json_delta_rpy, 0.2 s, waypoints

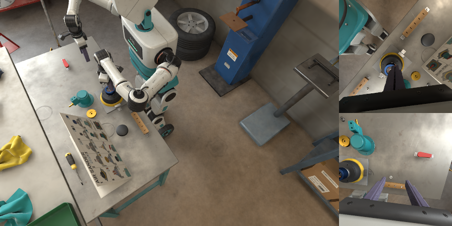R 379 -231 168, 0 0 -100, -1 -100 0, 70. L 349 71 165, 0 0 -100, 64 77 0, 2. Base. Camera 526 800 1203, -32 -34 -88, -82 56 8

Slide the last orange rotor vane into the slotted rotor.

{"right": {"position": {"x": -0.2, "y": 0.0, "z": -0.4}, "rotation": {"roll": 0.1, "pitch": 0.0, "yaw": 0.0}}, "left": {"position": {"x": 13.7, "y": -40.9, "z": 11.9}, "rotation": {"roll": -0.2, "pitch": -0.2, "yaw": -10.2}, "grip": 0.00}}
